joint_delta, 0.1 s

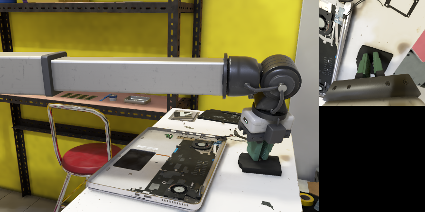R joints -59 91 305 336 14 -97 -113, 502 1020 31, -26 4 -97, 13 99 1, 12. Camera 1028 590 324, -90 33 -28, 35 94 1

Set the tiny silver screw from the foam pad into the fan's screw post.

R500500500500500500500497
